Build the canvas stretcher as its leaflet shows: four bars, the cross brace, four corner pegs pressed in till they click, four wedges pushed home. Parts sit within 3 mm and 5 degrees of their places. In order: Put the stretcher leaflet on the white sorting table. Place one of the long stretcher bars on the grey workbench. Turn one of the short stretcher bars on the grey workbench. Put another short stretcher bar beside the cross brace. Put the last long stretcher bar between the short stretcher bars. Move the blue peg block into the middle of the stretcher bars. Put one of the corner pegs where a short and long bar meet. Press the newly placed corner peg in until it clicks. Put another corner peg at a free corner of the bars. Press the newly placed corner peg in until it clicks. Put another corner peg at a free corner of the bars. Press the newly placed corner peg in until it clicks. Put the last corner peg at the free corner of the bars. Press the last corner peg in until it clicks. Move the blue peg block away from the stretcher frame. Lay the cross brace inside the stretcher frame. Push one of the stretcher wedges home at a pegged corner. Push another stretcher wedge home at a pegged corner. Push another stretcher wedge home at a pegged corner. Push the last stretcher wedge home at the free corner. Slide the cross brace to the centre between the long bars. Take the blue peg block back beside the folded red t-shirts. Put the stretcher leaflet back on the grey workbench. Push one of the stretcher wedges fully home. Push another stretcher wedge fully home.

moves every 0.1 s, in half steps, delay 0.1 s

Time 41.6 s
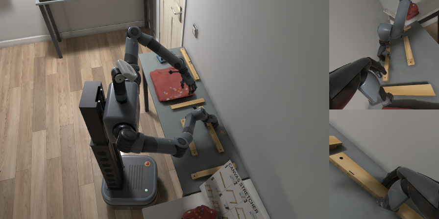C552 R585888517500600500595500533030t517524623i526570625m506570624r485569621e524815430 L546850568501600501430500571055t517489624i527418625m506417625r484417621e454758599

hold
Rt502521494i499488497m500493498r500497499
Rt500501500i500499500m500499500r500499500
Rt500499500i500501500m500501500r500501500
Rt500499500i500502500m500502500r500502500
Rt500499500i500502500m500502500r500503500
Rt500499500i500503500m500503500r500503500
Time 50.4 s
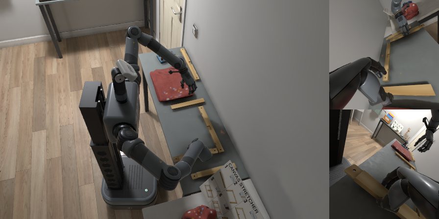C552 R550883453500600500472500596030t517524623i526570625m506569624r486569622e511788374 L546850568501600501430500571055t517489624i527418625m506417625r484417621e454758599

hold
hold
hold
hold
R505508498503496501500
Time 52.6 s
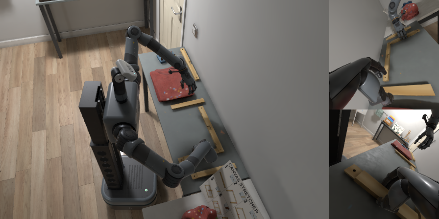C552 R559888455499600502468498595029t517523623i526570625m506569625r486568621e515796381 L546850568501600501430500571055t517489624i527418625m506417625r484417621e454758599

R514504502e507502510
Re505498506
R504504500
Rr500493498
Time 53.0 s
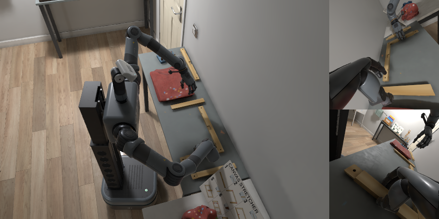C552 R562888456499600502468498595029t517524623i526570625m506569625r486568621e517796383 L545850568501600501430500571055t517489624i527418625m506417625r484417621e454758599

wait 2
Rt501521494i499487497m500494498r500497499
Rt500499500i500499500m500499500r500499500
Ri500501500m500501500r500501500
Rt500499500i500502500m500502500r500502500
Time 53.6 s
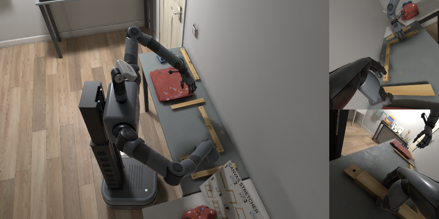C552 R562888456499600502468498595032t518521623i526570625m506570625r485569621e517796383 L545850568501600501430500571055t517489624i527418625m506417625r484417621e454758599

Rt500499500i500502500m500502500r500503500
Rt500498500i500502500m500503500r500503500
Rt500492500i501507500m500507500r499508500
Rt499491500i501507500m500507500r499508500
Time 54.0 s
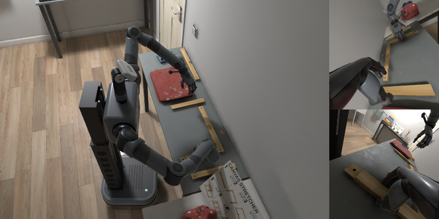C552 R562889456499600502468498595037t517520623i526573625m506573625r485572621e517796383 L546850568501600501430500571055t517489624i527418625m506417625r484417621e454758599

Rt499492500i500504500
Rt499495500
hold
hold
Rt499500500
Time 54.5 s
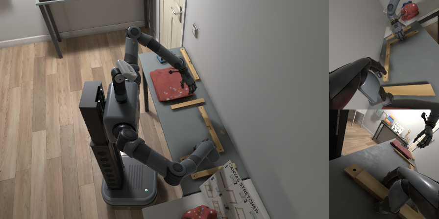C552 R562889456499600502468498595052t516511623i526579625m506579625r484580621e517796383 L546850568501600501430500571055t517489624i527418625m506417625r484417621e454758599

Rt500501500
hold
Rt500502500
Rt500503500
R498486501 L505502487500502500500
R498460501t500503500 L511506462500506500500
R500434500 L517510435500508500500
R500420500e493454484 L523510415500508500500
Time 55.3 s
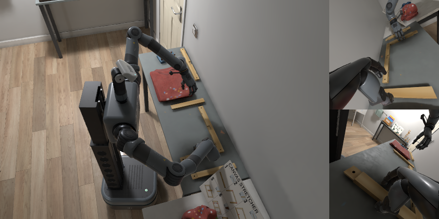C552 R562885456499600502468498595049t516514623i526579625m506579625r484580621e516794382 L547851564501600501431500573055t517489624i527418625m506417625r484417621e455761600

R494416487e486450478 L528512402499510498500
R484420465e470456463 L530514398501512497500
R476432443e454456453 L529512399501510497500
R467444423 L528512397499510498500
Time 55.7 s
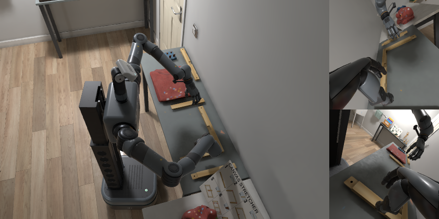C552 R560867453499600502468498595048t516515623i526579625m506579625r484580621e512784376 L553854544501600501437500578055t517489624i527418625m506417625r484417621e464780605

R462448412498500501500 L530512396499512498500
R461452410 L529512399501512497500
R459452411 L529514399502510499500
R460452413 L528514402500510500500
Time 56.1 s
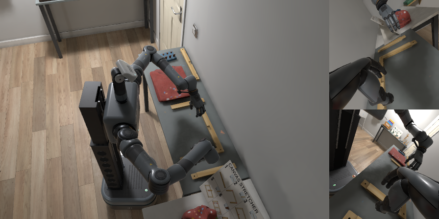C552 R552855435500600501468499595048t516515623i526579625m506579625r484580621e497776364 L559857521501600501443500582055t517489624i527418625m506417625r484417621e480801601

R467458423498498501500 L528514402499510498500
R473470440 L528514402499510498500
R483480462 L529514399499512498500
R494492483 L529514401499512498500e564524429
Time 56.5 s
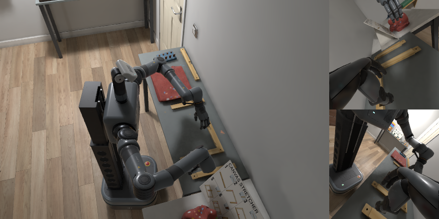C552 R545845418500600501467500595048t516515623i526579625m506579625r484580621e482771357 L565860498501600501450499587055t517489624i527418625m506417625r484417621e497814588

L528514402499510498500e561516426
R502500499 L529514401499510498500
L528514402499510498500
L528514402499510498500
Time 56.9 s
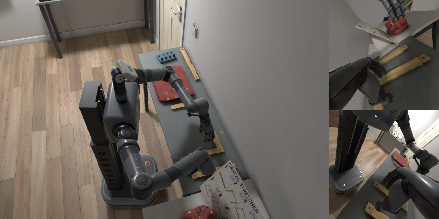C552 R544844416500600500467499594048t516515623i526579625m506579625r484580621e481770357 L572863476501600501457499590055t517489624i527418625m506417625r484417621e510818571

L529514401499510498500
L530514403499510498500
L530516403498510501500
L529514401497510499500
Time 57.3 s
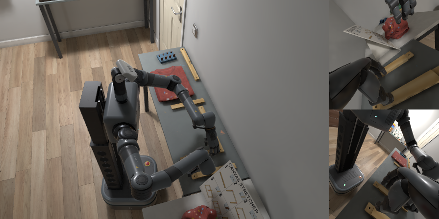C552 R544844416500600500467500594048t516515623i526579625m506579625r484580621e481770357 L578866454501600502465499594055t517489624i527418625m506417625r484417621e520819550

L529518405499510498500
L527524415499510498500
L519532441
L511538475
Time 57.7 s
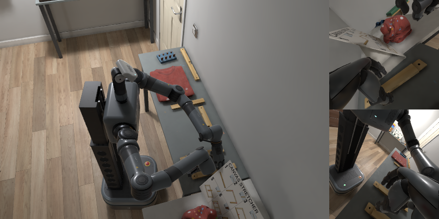C552 R544844416500600500467500594048t516515623i526579625m506579625r484580621e481770357 L584871433501600502473498596055t517489624i527418625m506417625r484417621e523816525

L506534499497500499500
L502518505
hold
L501502502
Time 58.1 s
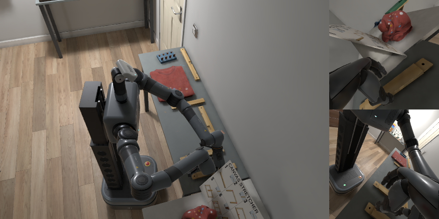C552 R544844416500600500467500594048t516515623i526579625m506579625r484580621e481770357 L585877430501600501474499596055t517489624i527418625m506417625r484417621e521817518

L500502500
hold
hold
R498500501 L500516500
